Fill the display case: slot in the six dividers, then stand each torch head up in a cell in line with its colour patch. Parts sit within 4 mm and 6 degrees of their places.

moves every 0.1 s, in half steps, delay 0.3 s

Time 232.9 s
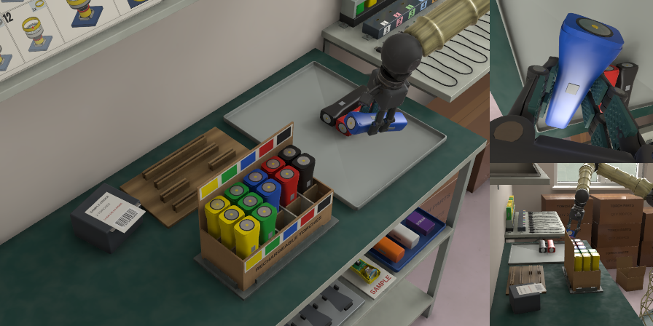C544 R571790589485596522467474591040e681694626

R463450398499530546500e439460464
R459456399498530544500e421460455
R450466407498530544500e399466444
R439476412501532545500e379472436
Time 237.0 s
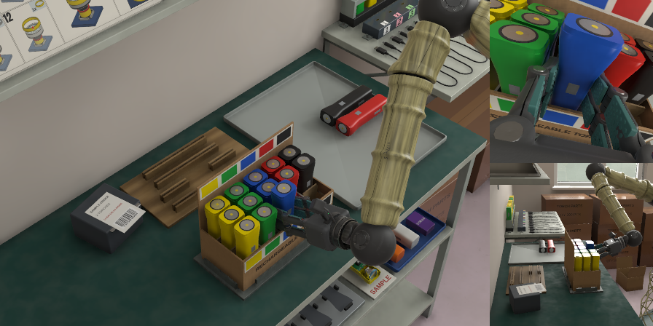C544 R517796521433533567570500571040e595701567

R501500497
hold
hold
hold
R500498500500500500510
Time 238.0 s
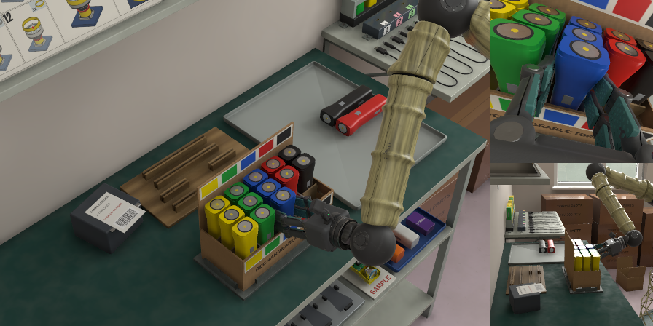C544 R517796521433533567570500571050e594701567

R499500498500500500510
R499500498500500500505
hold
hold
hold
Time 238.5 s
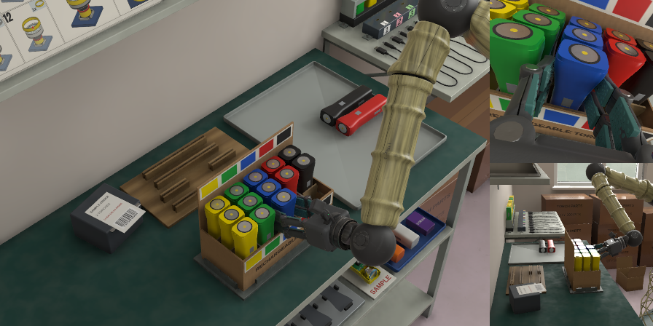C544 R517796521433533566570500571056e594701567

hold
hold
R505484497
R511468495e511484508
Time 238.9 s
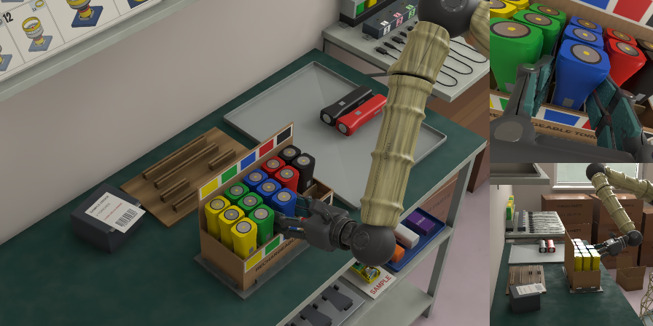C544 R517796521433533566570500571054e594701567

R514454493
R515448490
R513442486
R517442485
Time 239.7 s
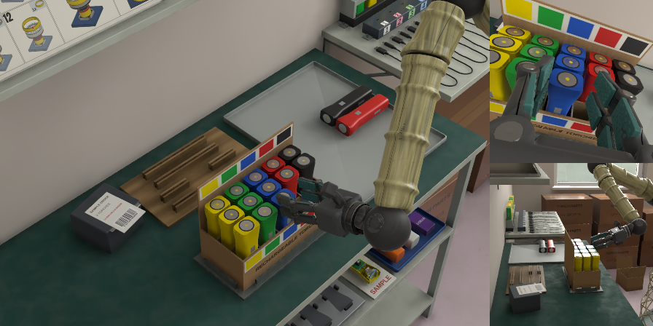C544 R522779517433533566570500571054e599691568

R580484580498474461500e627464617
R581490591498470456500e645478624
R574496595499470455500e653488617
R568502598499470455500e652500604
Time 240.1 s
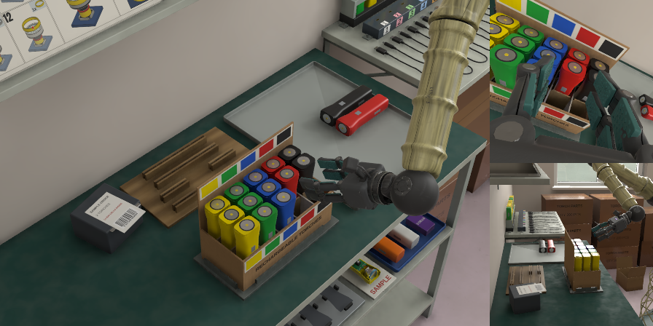C544 R535773525432545558560488579054e613681580

R558512599499470454500e643514590
R550522602499470454491e630524577
R541534605499470455500e611532562
R533540607499470455500e591534550
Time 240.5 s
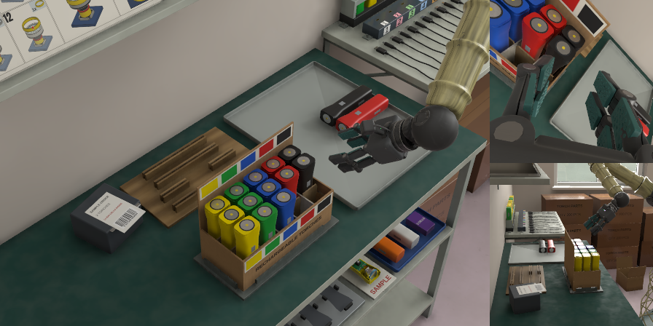C544 R550772546439567543533472590054e645679605

R526544608499470455500e567536538
R523550610499470455500e546534528
R522552612499470455500e529532521
R522552612501468454500e514528515
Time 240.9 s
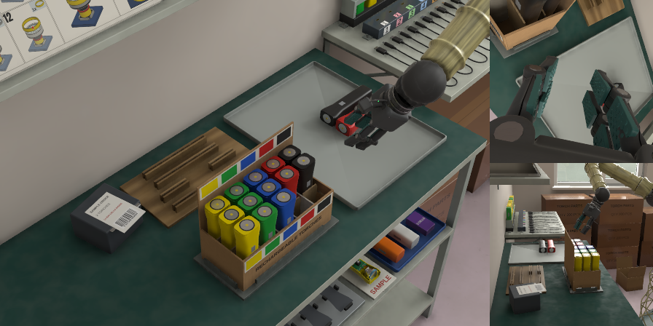C544 R559780569457585530502467594045e669686620

R524550612501468454500e498524510
R524550612501470454500e485520506
R522550612501470454500e471518501
R524552612501468454500e460516496
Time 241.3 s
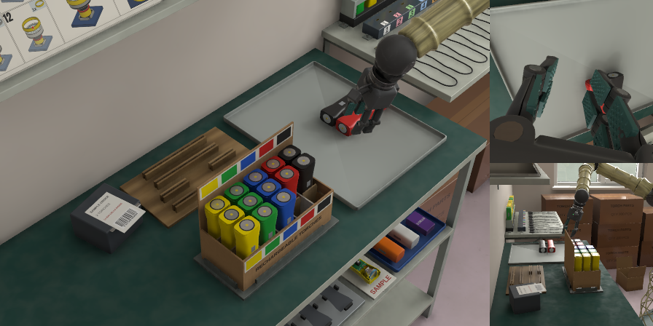C544 R563792594482596523469473591045e677693625

R522548608502470456500e454516494
R520544600502472461500
R516532575502478470500
R509518547503486480500
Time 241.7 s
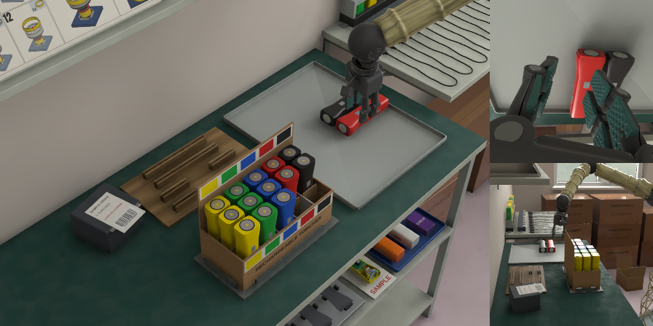C544 R568803618509597521443488581045e672698626

R504506521
R502500504503498496500
hold
hold
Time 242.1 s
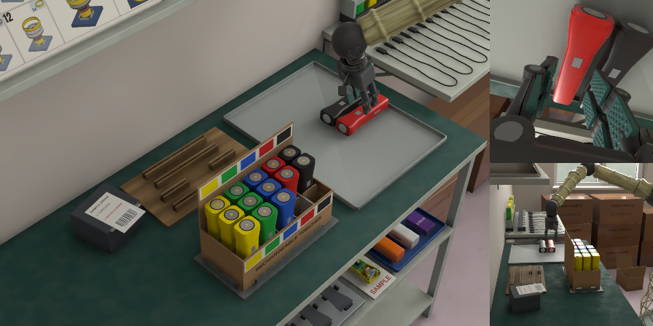C544 R571809633525594523431500573045e664700624

R499514498
R499530498e493516504
R499542498
R499544498
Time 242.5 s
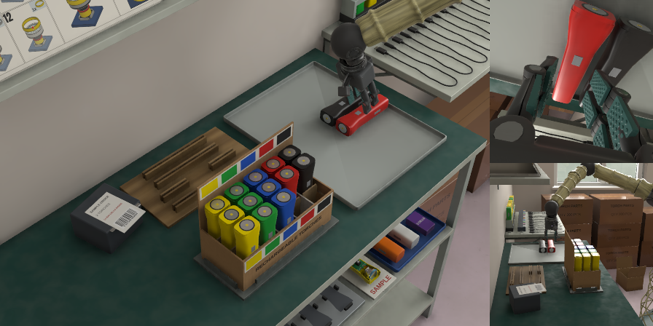C544 R571809633526594524431501572045e663700624

R499540498
R499530498
R502516499
hold
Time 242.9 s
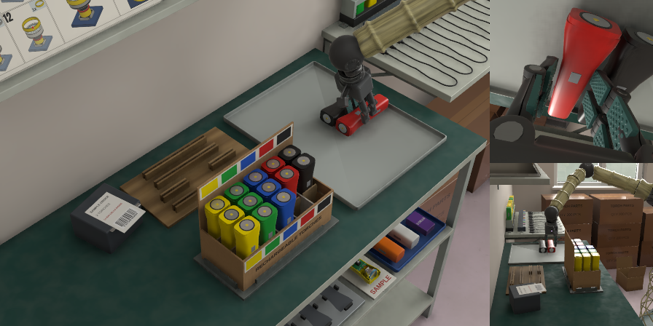C544 R571818633526594524431501572045e660703624

R500504500498502501500
hold
R499496498500500500488
hold
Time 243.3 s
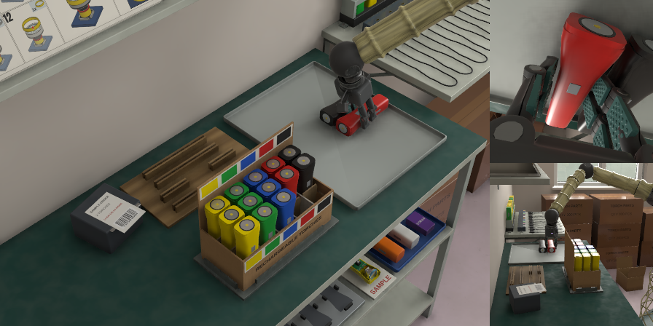C544 R571822633526594524431500572045e658705624

hold
hold
hold
hold
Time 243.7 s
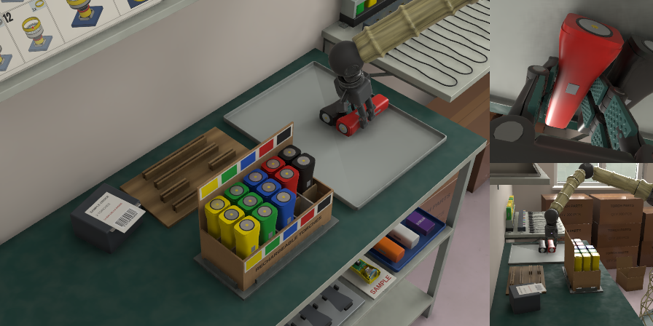C544 R571821633526594523431501573040e658705624

R500482500500500500504e510496502
R501462497e517490502
R499434489500504504500e528476501
R496418475501508511500e537468501
R490422442500516522500e549470504
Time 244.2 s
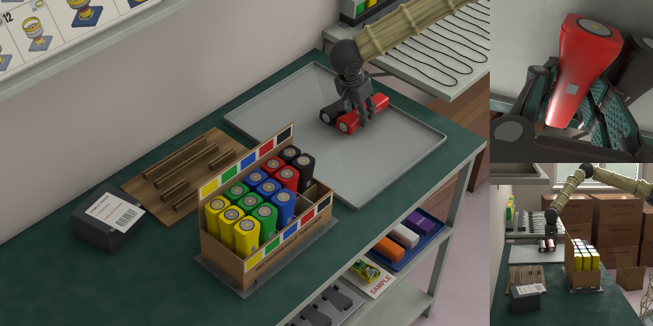C544 R571819633525594523431501573040e659705624

R486438412501524533500e556480507
R484448398500528540500e556486509
R484450394498530544500e554488508
R484452394498532544500e546488506
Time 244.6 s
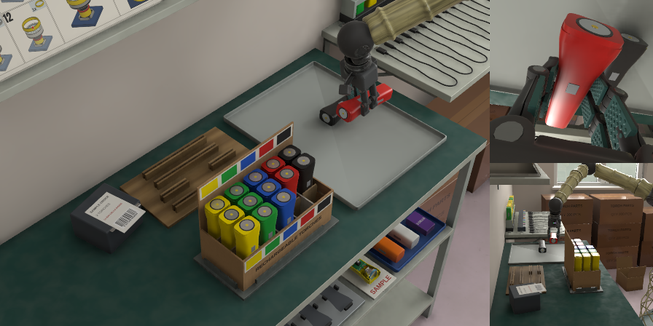C544 R570804624515596522438492578040e668699625

R483452392499532546500e532490501
R483450392499530546500e521486498
R483450392499530546500e511482495
R484452394498530544500e495478489
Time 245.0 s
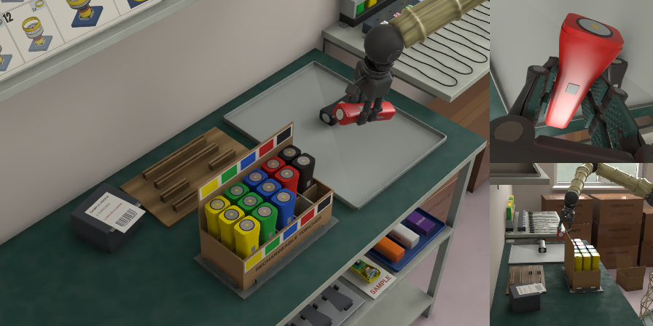C544 R566794602488597522463476590040e678696627

R482452395498530544500e478476484
R482452395498530544500e462472479
R482452395501530545500e443468473
R477458399501530545500e423466463
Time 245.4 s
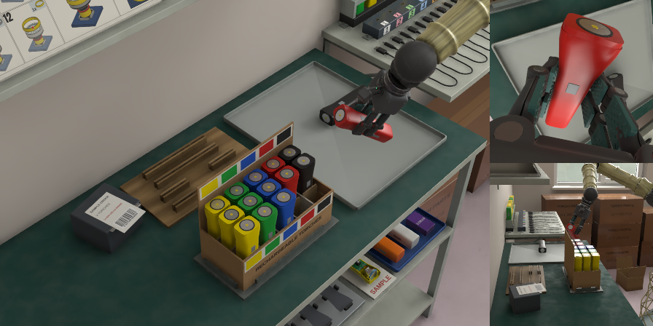C544 R563783579462589527494469595040e680692625

R471464405499530546500e406466452
R459474411499532546500e383474443
R447484419500532543500
R434498428500530543500
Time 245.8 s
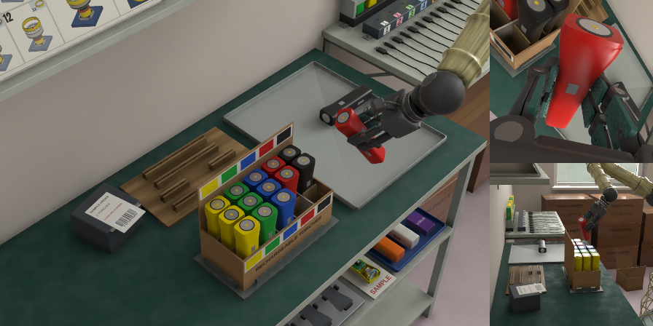C544 R559773557442572538526472593040e668685619

R424506436501530545500
R418514446501530545500e359532413
R414520452500528543500e369546417
R431520466500522534500e403542433
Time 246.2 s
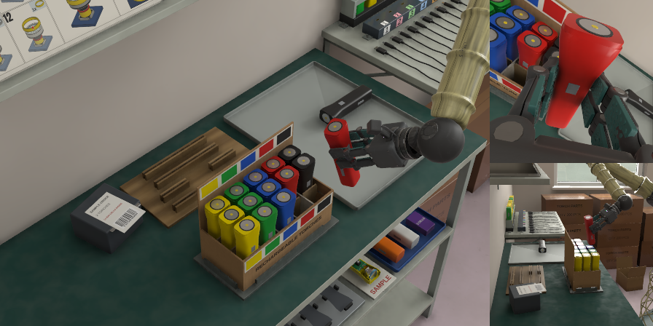C544 R546771541432552552553486584040e641680604

R455514478500514522500e439530455
R482504491
hold
R501500502500500500500
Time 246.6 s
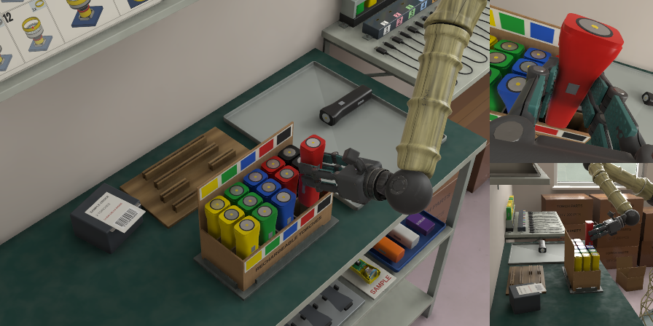C544 R530775531431533565569504572040e614688586

R500500500
R497500499
R496502505
R492508511
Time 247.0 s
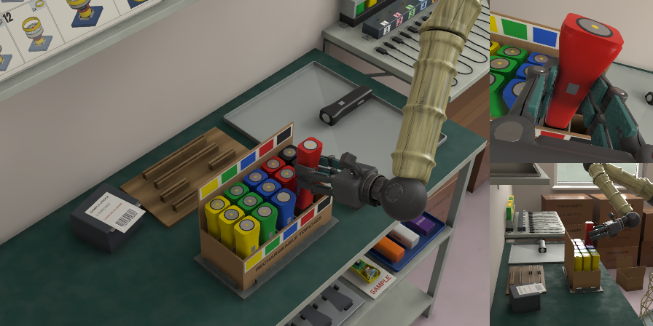C544 R529775530431531565570506571040e611690583

R493514508501500502500
R498518501
R504514495
R508512494
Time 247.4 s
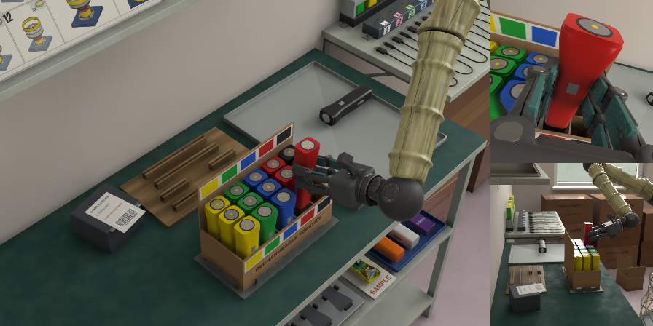C544 R528776532431531566570506571040e611690583

R504520495499500498500
R499532498
R496548500500500496500
R494556501499500494500e479536495
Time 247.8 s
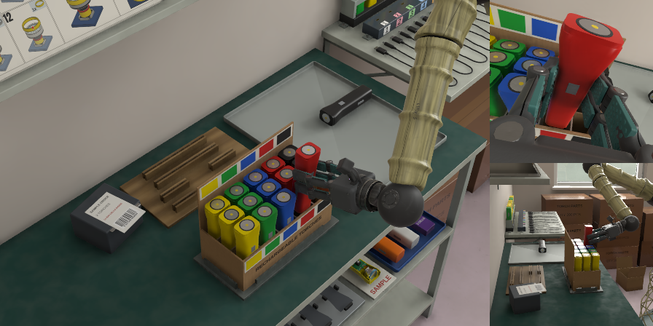C544 R529780531431530566570506571040e609692583

R495558498504500494500e475538490
R495552496505500493500
R496532493
R498508496
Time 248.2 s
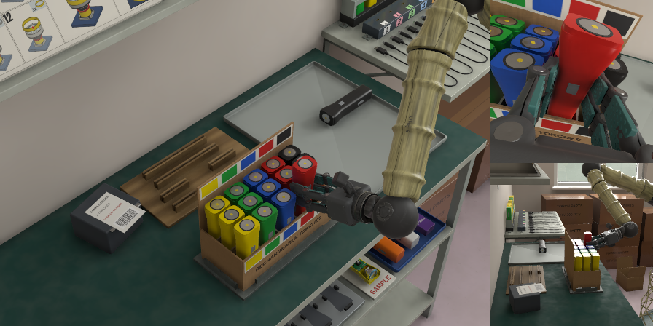C544 R527790531432533566571504571040e605698581

hold
hold
hold
R499498498502500499510
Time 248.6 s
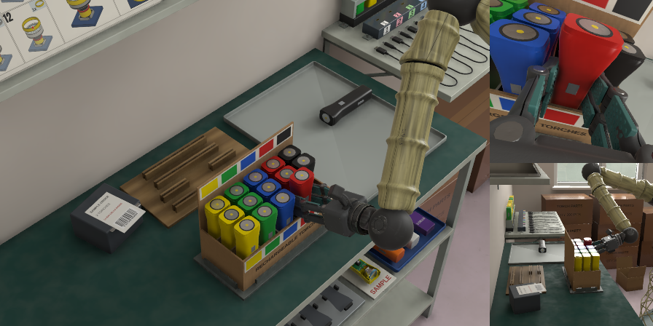C544 R527796531433533567571500571040e602702579

R500498500502500499505
hold
hold
hold
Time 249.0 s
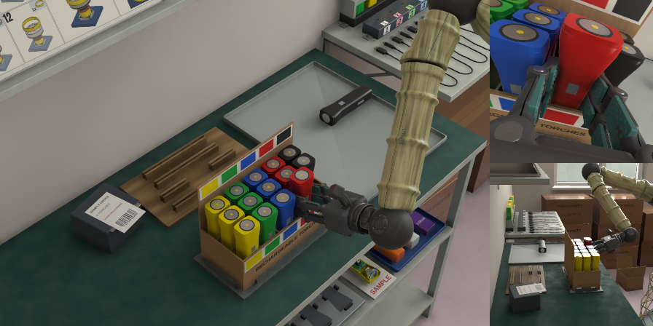C544 R527796531433533567571499571040e602702579

hold
R501500497500500500509
hold
hold
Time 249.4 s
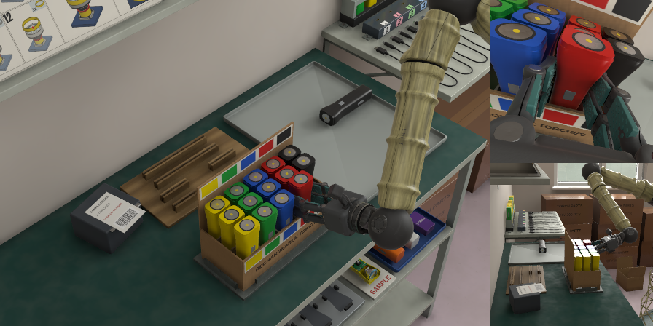C544 R527796531433533567571499571045e602702579

hold
hold
hold
hold
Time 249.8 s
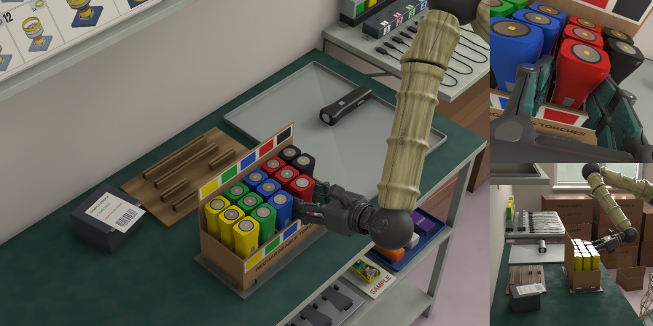C544 R527796531433533567571499571054e602702579

hold
hold
hold
hold
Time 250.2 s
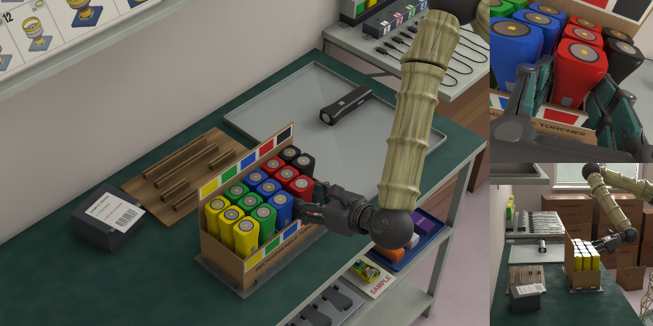C544 R527796531433533567571499571054e602702579

hold
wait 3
R504484498e503472487
R509468495e508444476
R513452491e515442481
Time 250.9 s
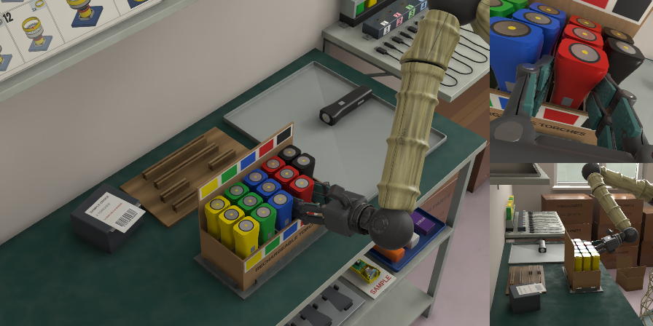C544 R527796531433533567571499571054e601702579

R514448488
R514444488
R516442487
R528444488501498497500
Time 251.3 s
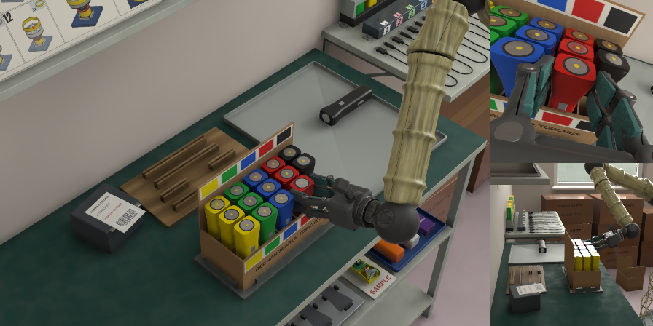C544 R529790530433533567570499571054e603693575

R540450495500494491500
R554462526499486480500e576460560
R566474558500478469500e611466594
R567486582498474461500
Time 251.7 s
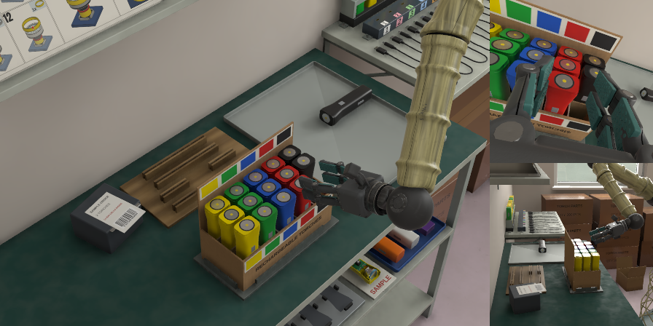C544 R534777527433534566569498572054e609684576

R561494592498470456500
R549506596497470454500
R540514599498470456500e643512586
R528524603499470455500e624522571
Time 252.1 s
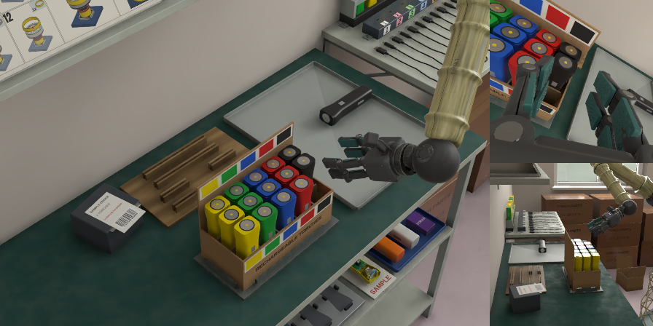C544 R547772540433551554554483582054e630676593

R521534606499470455490e603524555
R513540608499470455500e579524540
R510542607499470455500e558522529
R508544608499470455500e535520520
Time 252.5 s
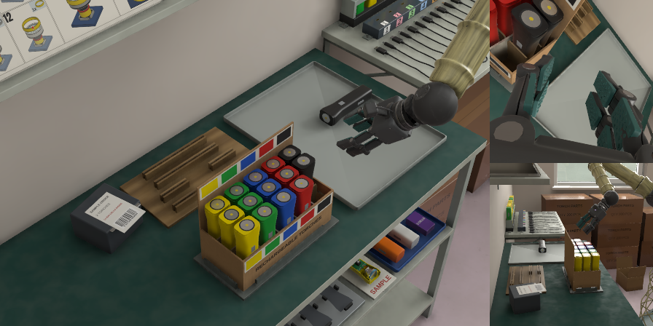C544 R555776562443572539526470592054e661678612

R508544611499470455500e516518514
R508546611499470455500e502522513
R509546610499468455500e487524509
R509546610501468454500e473524505
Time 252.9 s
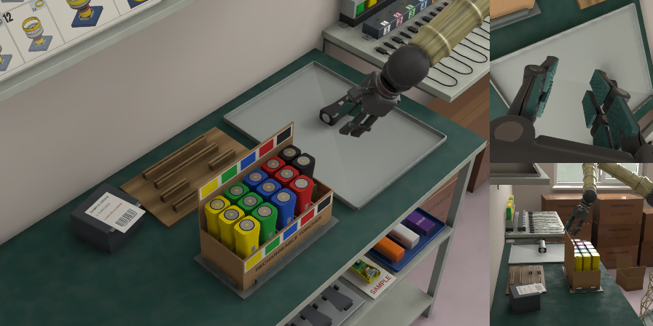C544 R557785583460587529498468595044e674683620

R509546610501470454500e461526502
R509544610499470455500e450528499
R509542610500468457500e441526494
R510542607500468457500e434526489
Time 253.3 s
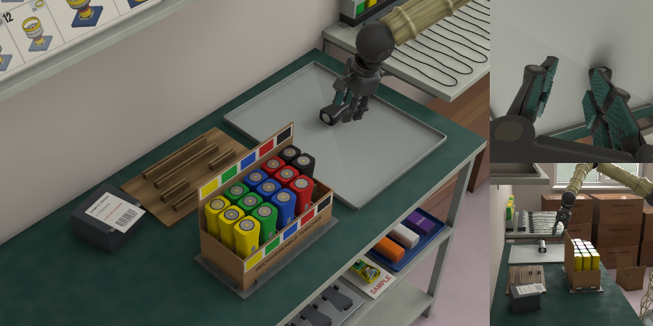C544 R559796611489597521463476590044e672688622

R507540597502472461500e430528487
R504530574502478470500e443526489
R503518546503486480500e461518491
R504506521503494489500
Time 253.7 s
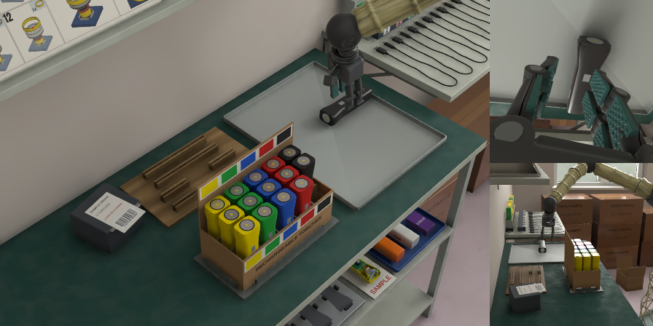C544 R560805634515597520439493579044e661695621

R500500504503498496500
R499496498
hold
hold
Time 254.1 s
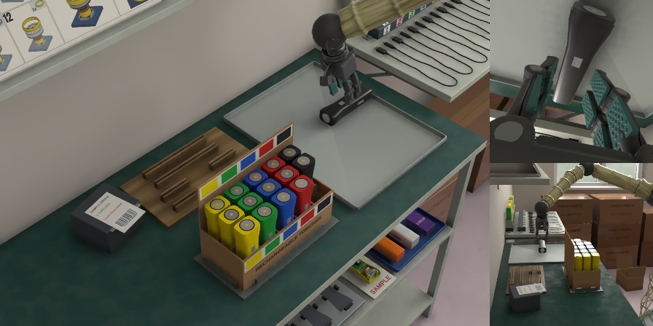C544 R561809644526594523432501573044e652699619

hold
R499512498
R500528500
R500540500
R500544500
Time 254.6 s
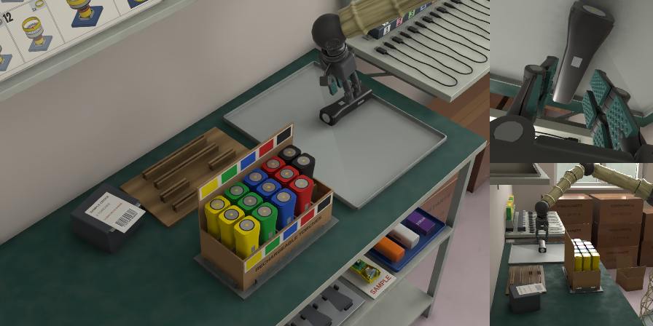C544 R561809643526594523432501573044e652699619

R500538500e491522505
R501530497
R499516498
hold
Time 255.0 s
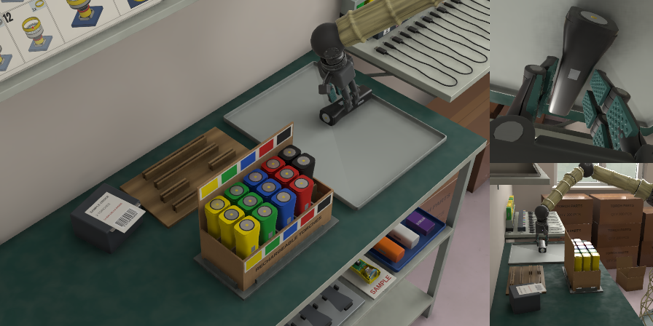C544 R561817644526594523432501573044e649702619

hold
R502498499501500502488
hold
hold
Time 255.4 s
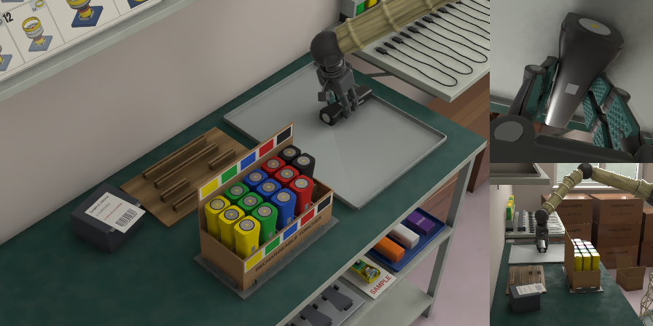C544 R561821644526594523432501573044e648705619

hold
hold
hold
R499482498500498500504
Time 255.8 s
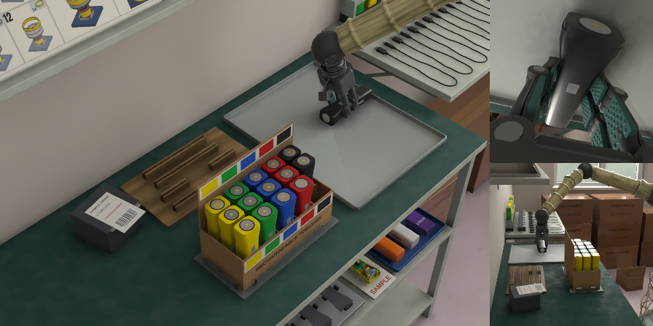C544 R561821644525594524432500573039e648704619

R500460496500500500500
R499434489499502503500
R498418474500506509500e537462501
R495422437499516521500e556460507
R491436404500524534500e565462509
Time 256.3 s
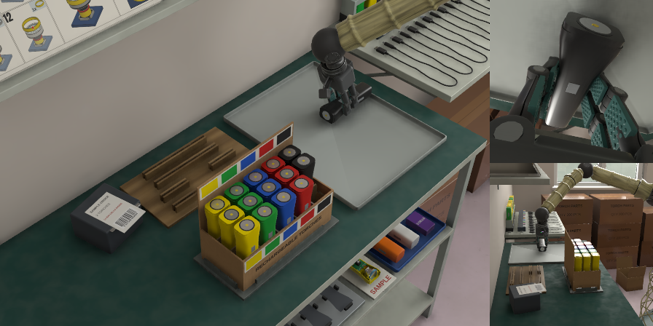C544 R561818644525594524432500573039e649702619

R489444387500528540500e567464508
R490446379500532543500e561468505
R489448378498532544500e555468501
R488448376498530544500e546468497
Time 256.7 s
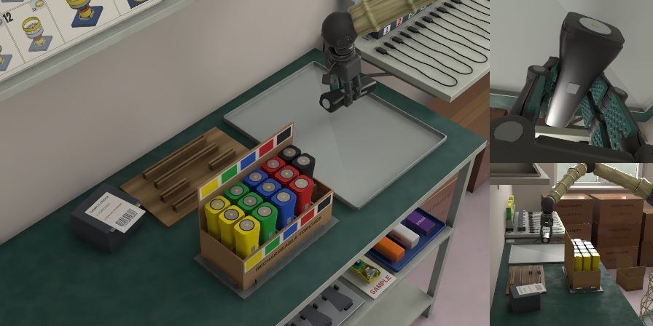C544 R560802632513597522441490580039e660694621

R489448378498530544500e532468492
R489448378498532544500e520466487
R489448378498530544500e507464483
R489450378498530544500e492464480
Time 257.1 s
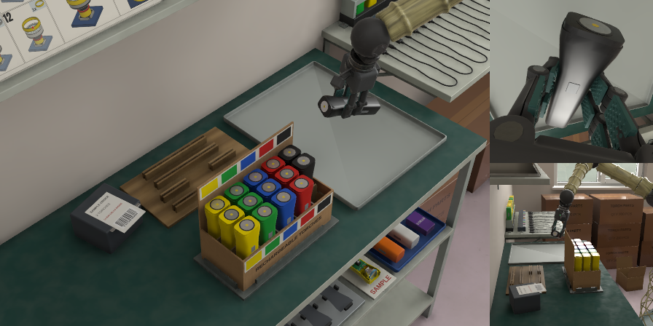C544 R558791606486596522466474591039e672686621

R490450379499530546500e476466474
R490452384499530546500e459470469
R484460394498530544500e441476465
R479470407498532544500e424482461
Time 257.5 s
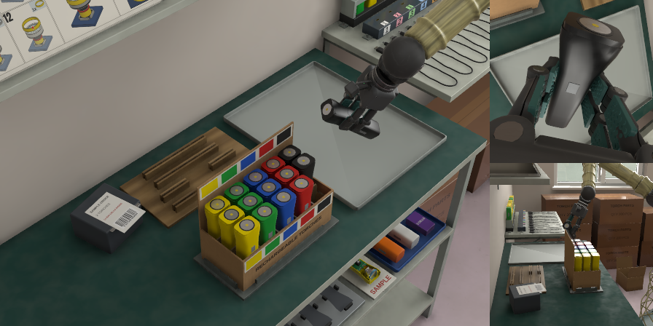C544 R556780580460588527497469595039e673678617

R474482423498532544500e410492456
R472492436501530545500e399500453
R467502449501530545500e393512449
R463510458499532546500e388524448
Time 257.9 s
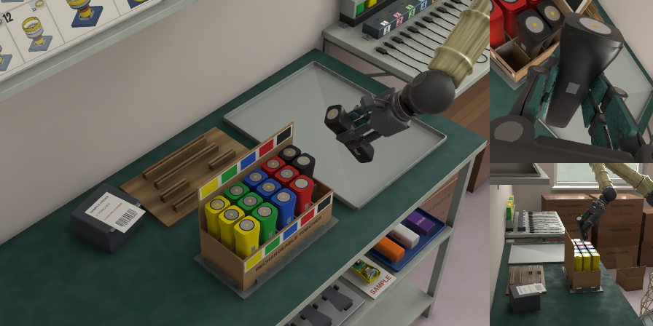C544 R553771557441571538529474592039e661672609

R459518469499532546500
R460520475500530543500
R470516482501522533500
R482512487500514522500
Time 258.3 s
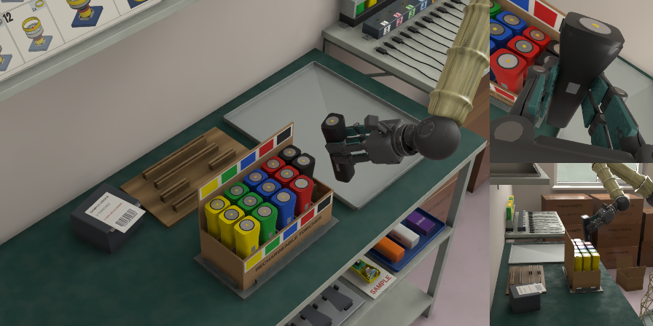C544 R546771545431550553556490582039e639675598

R495506494501508511500
R499500498
R500498500500500500500
hold
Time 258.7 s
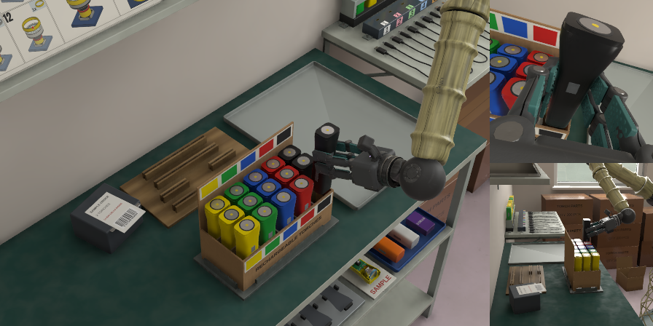C544 R539775541431533564570506572039e621682588

hold
hold
R496504505
R493510508501500502500
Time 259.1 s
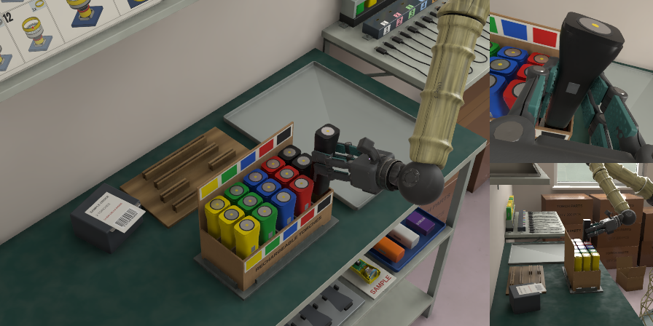C544 R539775541431531565570507571039e620682587

R495516507
R498520501
R504514495
R507512492
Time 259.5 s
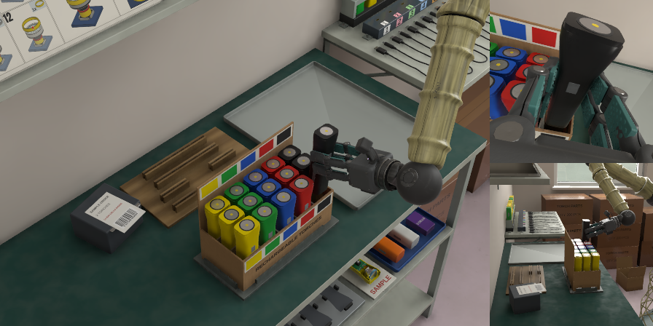C544 R538776542431531565570507571039e620683588

R504520495
R498532501499500498500
R496544502500500496500e483530502
R496550500499500494500
